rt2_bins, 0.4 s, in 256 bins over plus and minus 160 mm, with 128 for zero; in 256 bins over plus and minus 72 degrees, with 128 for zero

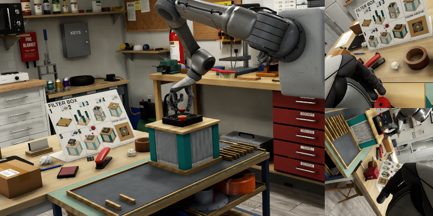R 624 -522 341, 57 1 -82, 5 100 5, 25, tips 14 22 134, 16 80 135, 7 47 80, -11 43 71. L 634 75 232, 0 -1 -100, -80 -60 0, 33, tips 15 -26 133, 25 -75 135, 7 -75 135, -11 -45 64. Base. Camera -639 1319 617, 73 -65 -21, -67 -74 -7

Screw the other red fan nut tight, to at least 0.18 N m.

0 128 128 128 128 128 128 193 128 128 128 128 128 128 128 128 128 128 128 128 127 129 142 128 128 128 157 128 131 128 128 124 128 128 125 128 128 129 131 128 128 128
